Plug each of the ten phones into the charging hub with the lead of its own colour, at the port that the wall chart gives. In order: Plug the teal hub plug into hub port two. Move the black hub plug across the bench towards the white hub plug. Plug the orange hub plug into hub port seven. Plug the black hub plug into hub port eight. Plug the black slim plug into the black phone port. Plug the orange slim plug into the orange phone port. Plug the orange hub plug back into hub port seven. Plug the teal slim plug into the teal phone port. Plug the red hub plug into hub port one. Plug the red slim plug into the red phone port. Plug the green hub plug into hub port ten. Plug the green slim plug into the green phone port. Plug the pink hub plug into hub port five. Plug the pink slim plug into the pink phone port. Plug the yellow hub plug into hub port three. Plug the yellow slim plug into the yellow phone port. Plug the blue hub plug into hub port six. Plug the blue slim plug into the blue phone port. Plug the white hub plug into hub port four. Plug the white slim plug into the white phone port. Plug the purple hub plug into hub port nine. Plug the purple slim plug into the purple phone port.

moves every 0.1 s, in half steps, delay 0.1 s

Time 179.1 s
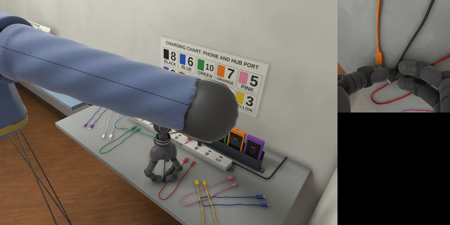C533 R499705432500599488593504536017t500479658i515519660m485519660e520566352

Ri500501500m500501500
hold
hold
Rt500501500
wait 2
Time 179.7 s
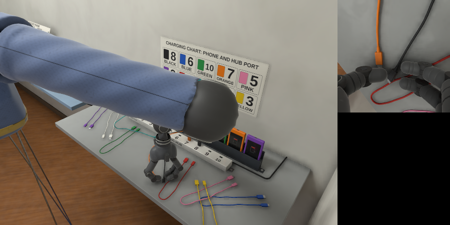C533 R499705432500599488593504536020t500478658i515521660m485521660e520566352

hold
R497488501
R497480501498498499500
R497482501
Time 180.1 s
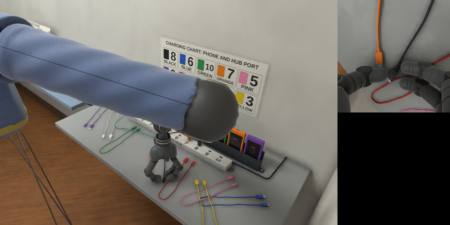C533 R499703432500599488593504537020t500478658i515521660m485521660e520566351

hold
hold
hold
R498498499500508500500
R498500499500514500500
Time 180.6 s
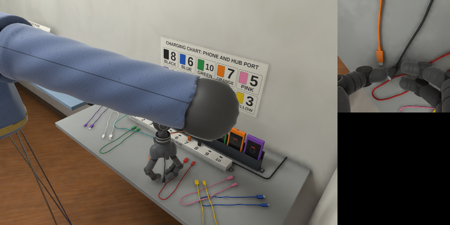C533 R499702432500599487593504537020t500478658i515521660m485521660e521565352

R497502496500520500500e498500495
R496504498500524500500
R495502502500518500500e490528481
R495500502500510500500e481552469
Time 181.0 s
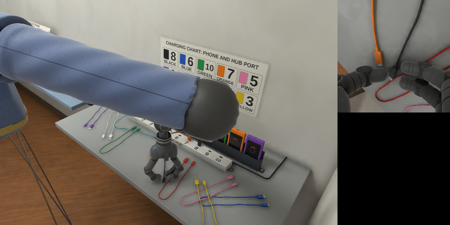C533 R499703432499599487597505524020t500478658i515521660m485521660e520565351

R497500496500506500500e476560461
R500498496e482538474
R499498497501502498500
hold
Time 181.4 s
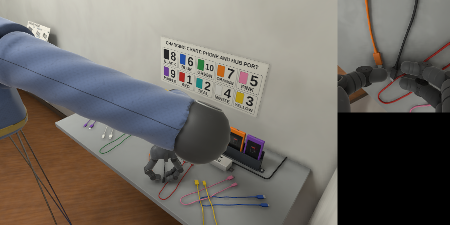C533 R499704432497599487598505519020t500478658i515521660m485521660e517575346

hold
hold
R495502502
R494506503
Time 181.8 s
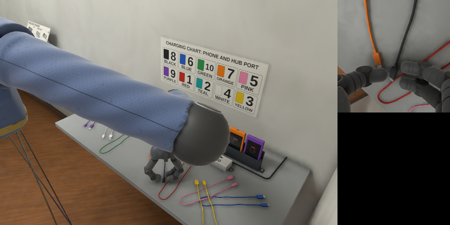C533 R499704432498599488598504518020t500478658i515521660m485521660e516575345

R494508503502498501500
R496506503
R496506500
R498496499t500499501
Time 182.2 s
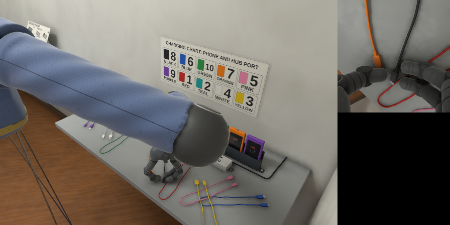C533 R498705432498599489598505519020t500479658i515521660m485521660e516576346

hold
hold
R496498500
hold
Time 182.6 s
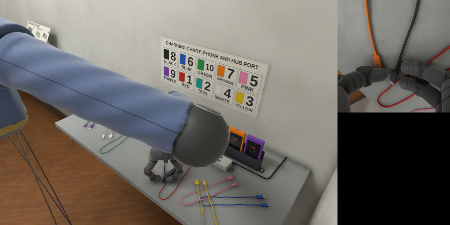C533 R498705432497599489598505519020t500478658i515521660m485521660e516576345

hold
Rt500505500i500495500m500495500
hold
Ri500495500m500495500
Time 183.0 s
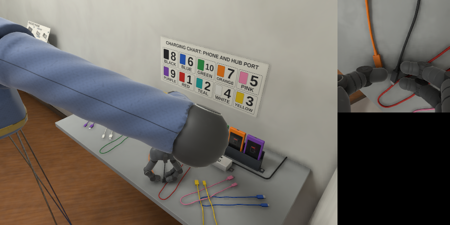C533 R498705432498599489598505519016t500480659i515519660m485519660e516576345

Rt500503500i500495500m500495500
Rt500503500i500495500m500495500
Rt500503500i500495500m500495500
Rt500504500i500495500m500495500
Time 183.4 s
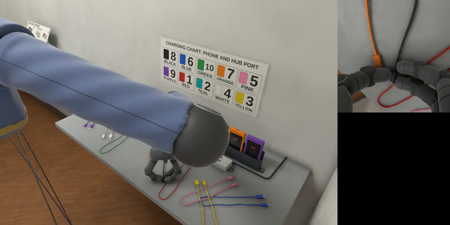C533 R498705432498599489598505519006t500484659i515513660m485513660e516576345

Rt500504500i500495500m500495500
Rt500499500i500495500m500500499
Ri500494499m500500499
Rt500504498i500497498m500497498
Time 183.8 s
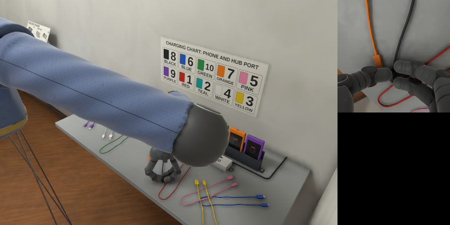C533 R498705432498599489598505519002t500485659i515508661m485510660e516576345

Rm500496499
hold
Rt500505497i500498498m500496499
Rt500505497i500497498
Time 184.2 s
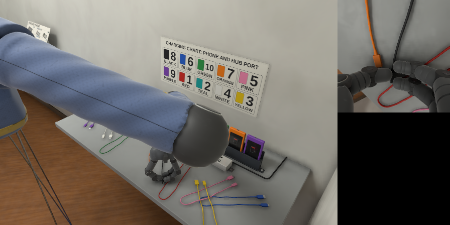C533 R498705432498599489598505519000t500486659i515508660m485509659e516576345

Rt500506497m500496499
Ri500496497
hold
Rt500507496i500495497m500495498
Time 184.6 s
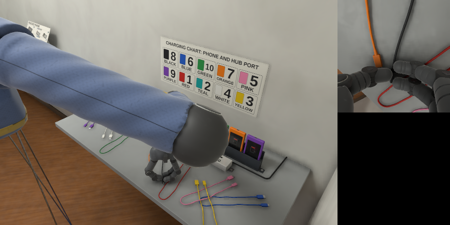C533 R498705432498599488598505519000t500486659i515508660m485509660e516576346

hold
Rt500508495i500494496m500494497
hold
hold
R501492507498494504500t500510494i500493496m500493497
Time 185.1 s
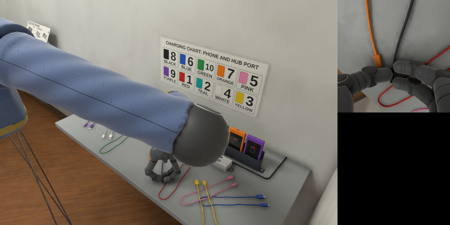C533 R498705432498599488598505519000t500486659i515508660m485509659e516576346

R502486517497486510500
R504480530494478515500e519480545
R505476537492472518500e528464570
R509474546491468520500e531452588
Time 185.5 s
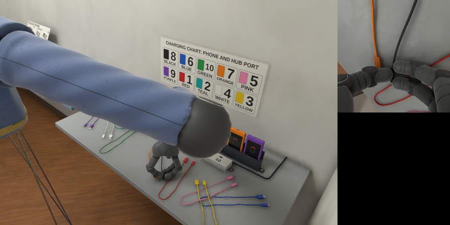C533 R499703436491599485594513530000t500486659i515508660m485509660e518575351

R508478552492468523500e529454601
R509486558493470521500e526452610
R511494559493474517500e520456616
R512502557494482511500e513466610
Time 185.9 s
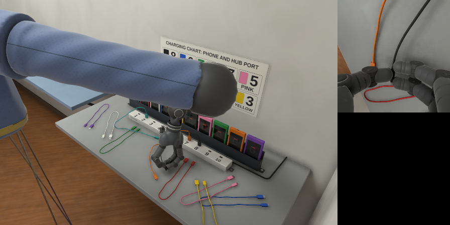C533 R501700447481595477582529549000t500486659i515508660m485509660e524565371

R510510551496488507500e504488587
R505510537
R502506522
R499502506500500500500
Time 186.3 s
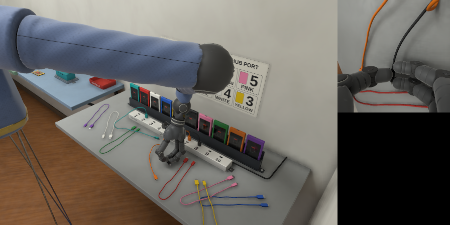C533 R503702456478594473577534554000t500486659i515508660m485509660e526561389

hold
hold
R496496503
hold
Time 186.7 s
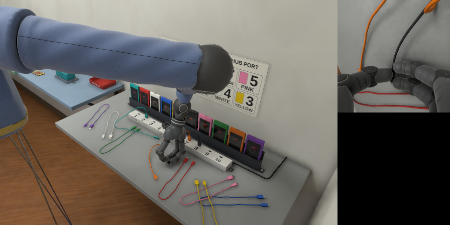C533 R503702457478594473577534554000t500486659i515508660m485509660e526561390

hold
hold
Rt500508495i500494497m500494497
Rt500502497i500501498m500500498
Rt500495500i500509500m500508500
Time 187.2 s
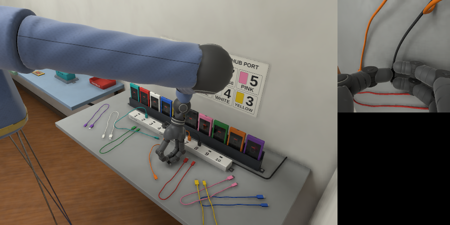C533 R503702457478594473577534554000t500486659i515508660m485509660e526561390

Rt500493500i500511500m500510500
Rt500492501i500510501m500510501
Rm500505500
Rt500498500i500502500m500502500
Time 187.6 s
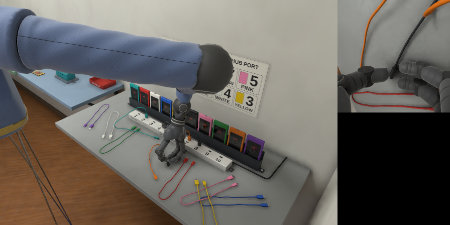C533 R503702457478594473577534554016t500480659i515519660m485519660e526561390

hold
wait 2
R498488499503500495500t500502500i500499500
R498476499509498489500t500505498i500497499m500498499
R498460495514498483500t500502499i500499499m500499500
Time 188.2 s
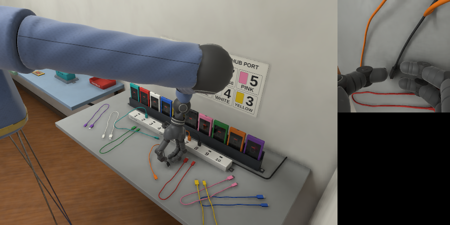C533 R503702457479594473577533555018t500479659i515519660m485520660e526561389

R499450490517498477500t500504499i500497499m500497499
R502446485517498477500t500499501i500500501m500499501
R507452483515496481500
R510470482509498487500e498480451
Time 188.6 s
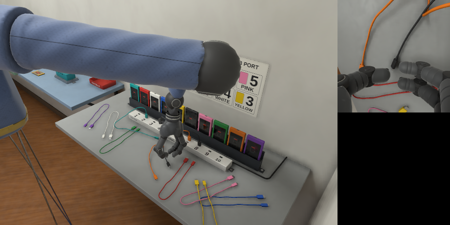C533 R504693455493599484580515559012t500483658i515517659m485518659e526555377

R510484485e499486470
R505494491501500498500
hold
hold
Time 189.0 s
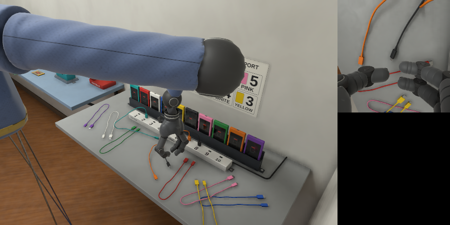C533 R507689453499599489580507560014t500481658i515518660m485518660e526552370

hold
hold
R494502503503504499500t500496500i500504500m500504500
R489510508505510498500t500494500i500506500m500506500
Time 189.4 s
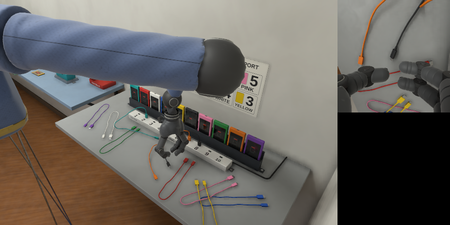C533 R507689452499599489580507560014t500481658i515518660m485518660e526552369

R482524513509518496500
R475536516512522495500
R479540513511518497500
R486538508508512498500
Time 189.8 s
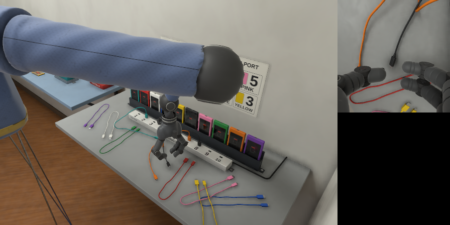C533 R504694455501600494586502551025t500475658i515523661m485523660e525556368

R493528505
R495518502503502499500e499506497
R497506501
hold
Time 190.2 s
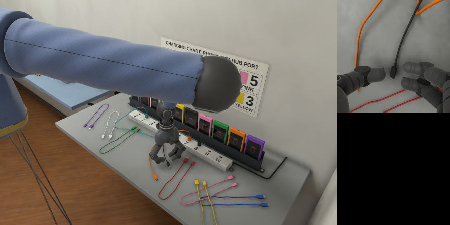C533 R502701456501600498589500546026t500475658i515524661m485524660e525560368

hold
hold
R480500491506500497500
R466502483512500495500
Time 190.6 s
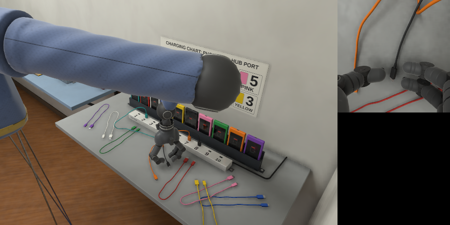C533 R502701456501600498589499546026t500475658i515524661m485524660e525560368

R471506482511500497500
R488510493505500498500
R501510503
R504508505
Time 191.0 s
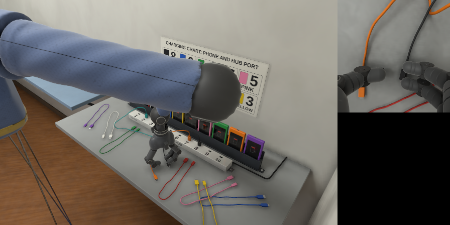C533 R498703454504600504589495546026t500475658i515524661m485524660e523562362

R504506505
R503506504
R504504502
R502504501
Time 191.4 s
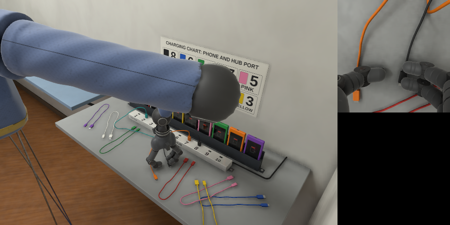C533 R500705455503600504589495546026t500475658i515524661m485523660e523563363

hold
hold
hold
R501500503t500506500i500495499m500496501
R504500505i500495500
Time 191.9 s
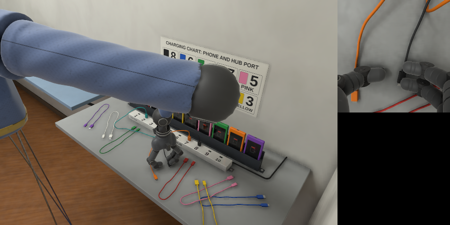C533 R500705455504600504589495546025t500475658i515523660m485522659e523563363

R515500510493500501500t500506500i500495500
R522500514484500500500i500495500m500497501
R515500515480500498500t500502500i500496500m500497501
R502500508480500498500t500502500i500495500m500497501e508496568
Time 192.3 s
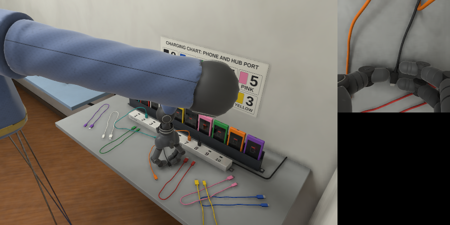C533 R504706457504600497589498546013t500482658i515517660m485517659e524563369

Rt500503500i500495500m500496501
R494494499t500504500i500495500m500496500
R493496496498500499500t500504500i500495500m500495500
R496498498t500504500i500495500m500495500
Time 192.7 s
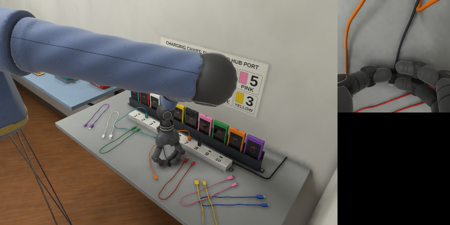C533 R504706457504599491589501546005t500485659i515511660m485513660e525562377

Rt500499500i500495500m500500499
Ri500494499m500500499
Ri500494499
Rt500503499i500498499m500498500
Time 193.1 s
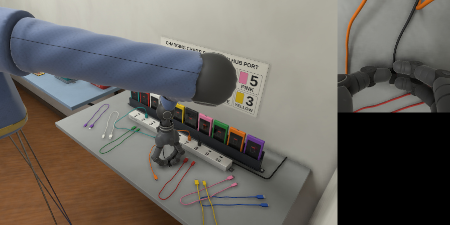C533 R504706457504599490589501546003t500484659i515507661m485513660e525562378

Rt500505498i500498498m500496499
hold
hold
hold
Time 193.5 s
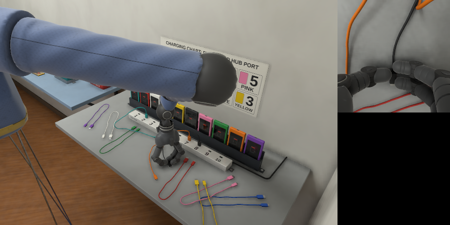C533 R504706457504599490589501546003t500485659i515507660m485513661e525562378

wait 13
R497500501
R497502501
hold
hold
hold
hold
hold
hold
hold
hold
hold
hold
R498500499
R498498499
R497496501
R497494501
hold
hold
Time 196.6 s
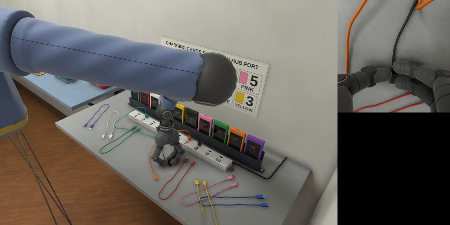C533 R504706457504599490589501546002t500485659i515507660m485513661e525562378

Rt500505498i500496498m500495498
Rt500506497m500495497
hold
Rt500503498i500500498m500498498
Rt500498499i500507499m500503499
Rt500494500i500511500m500506499
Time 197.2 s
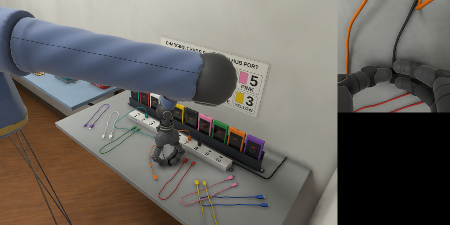C533 R504706457504599490589501546003t500485659i515508660m485513661e525562378

Rt500493500i500511500m500507499
Rm500505500
Rt500498500i500503500
hold
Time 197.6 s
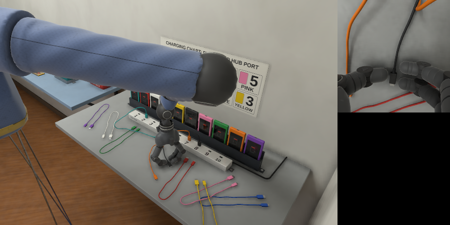C533 R504706457504599490589501546018t500479658i515519660m485519660e525562378

hold
hold
hold
R497474496
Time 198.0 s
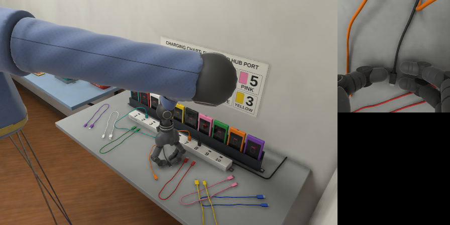C533 R504706457504599490589501546018t500479659i515520660m485520660e525562378

R498450495
R505428487
R510422478e502456460
R508436477
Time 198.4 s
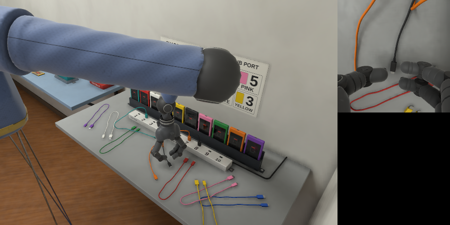C533 R505695455504599491589500546018t500479659i515520660m485520660e525558374

R504460484
R502482492
hold
hold
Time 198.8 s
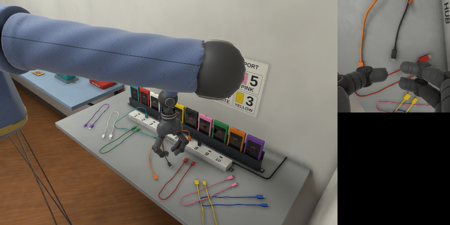C533 R506688452504599491589501546018t500479659i515520660m485520660e525553368

hold
R492512507504498502500t500496500i500504500m500504500
R488530514507496504500
R487550516510494503500t500497500
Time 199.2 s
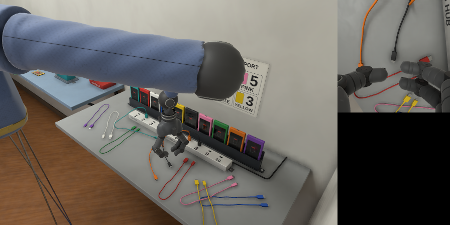C533 R505690453503600492588501547022t500477659i515521660m485521660e525553368

R487558516510496503500
R490548510508498502500e497524494
R495530504
R497510501
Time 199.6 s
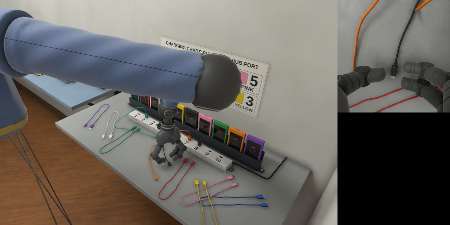C533 R504701456501600497587500549026t500475659i515523660m485523660e525559368

R496502500
hold
hold
R482498492508498498500
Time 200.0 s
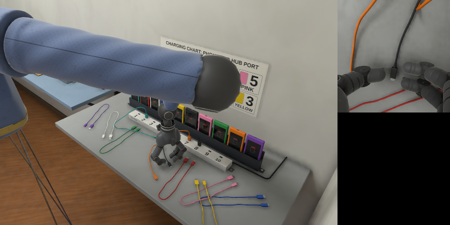C533 R504702456502600498587500549026t500475659i515523660m485523660e525560368

R471498486514496496500
R476504485
R489508494
R496510503502500501500
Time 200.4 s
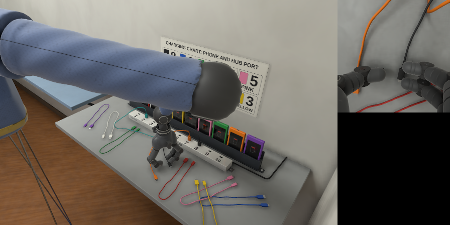C533 R500703454503600504586495551026t500475659i515523660m485524660e523561362

R500508504
R502506501
R502504501
R500502500
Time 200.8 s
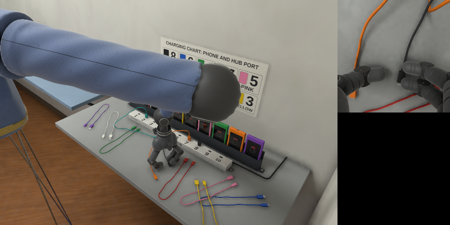C533 R501705455503600504586496551026t500475659i515523660m485523660e523562362

R499502502
Rm500501501
hold
Rm500502502
Rm500502503
R499500502498500499500t500505500i500496500m500498502
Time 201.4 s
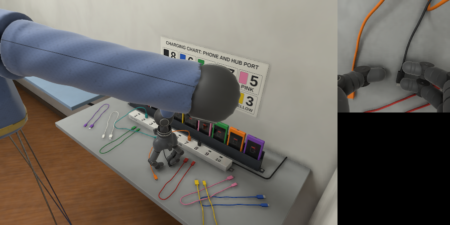C533 R501705455503600504586495551025t500475659i515523660m485522658e523563362

R510500508492500498500i500495500m500497502
R519502515485500498500t500505500i500495500m500497501
R515502515482500499500t500503500i500495500m500497501e509496574
R504502509481500497500t500503500i500495500m500497502e508498568
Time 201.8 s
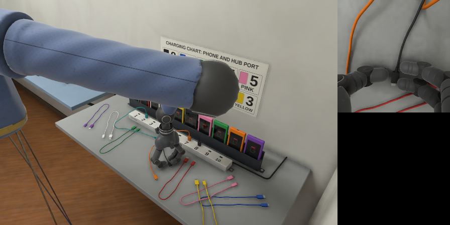C533 R504706457504600497586498551015t500480659i515519660m485517659e524563368

R496498503488500498500t500503500i500495500
Rt500504500i500495500m500495500
Rt500504500i500496501m500495500
Rt500504500i500496501m500495500
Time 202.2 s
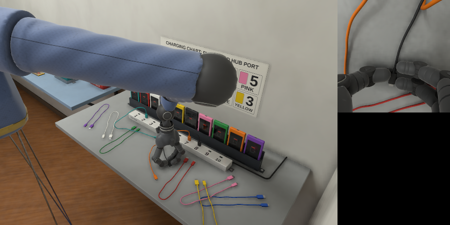C533 R504706457505599491586501551007t500484659i515513660m485513660e525562377

Rt500499500i500495500m500500501
R497498501i500495500m500500499
Ri500494499
Ri500495499
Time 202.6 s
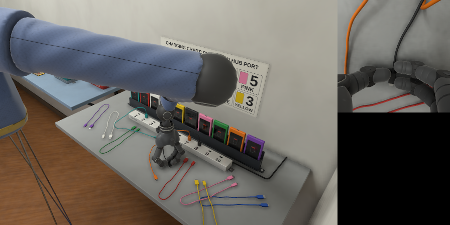C533 R504706457505599490586501551005t500483659i515509660m485512660e525562378

Ri500495500
Rt500505498i500498499m500498499
Ri500498498m500497499
Rt500506498i500498498m500496499
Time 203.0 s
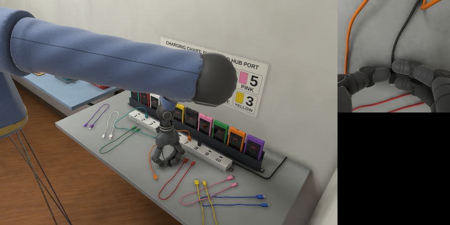C533 R504706457505599491586501551004t500483659i515506661m485513660e525562378

Rt500506498i500497498
Rt500504498i500497498m500497499
hold
hold
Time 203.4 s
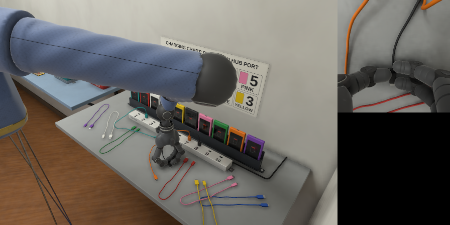C533 R504706457505599490586501551003t500484659i515507661m485513660e525562378

hold
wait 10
R498496499
R498494499
R497492501
